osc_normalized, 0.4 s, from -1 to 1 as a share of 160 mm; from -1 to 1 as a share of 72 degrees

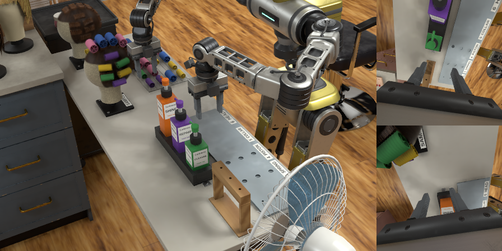R 455 -267 997, 0 0 -100, -100 -4 0, 50. L 413 143 1042, 0 0 -100, -100 1 0, 60. Base. Camera 1038 1428 1979, -33 -76 -57, -90 44 -7

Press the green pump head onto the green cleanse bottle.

[0.000, 0.000, 0.000, 0.000, 0.000, 0.000, 0.09, -0.084, 0.100, 0.004, 0.000, 0.000, 0.000, -0.10, 0.000, 0.000, 0.000]
